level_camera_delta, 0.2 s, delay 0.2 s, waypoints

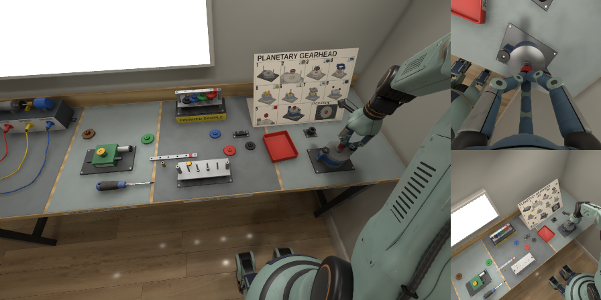R 428 567 393, 1 100 1, 100 -1 8, 0, tips 0 -6 147, 7 5 147, -7 5 147. Base. Head -6 58. Camera 700, 0 85 53, 100 0 0

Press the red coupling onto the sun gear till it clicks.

R500506500t500505497i495497497m505496497 B501500500
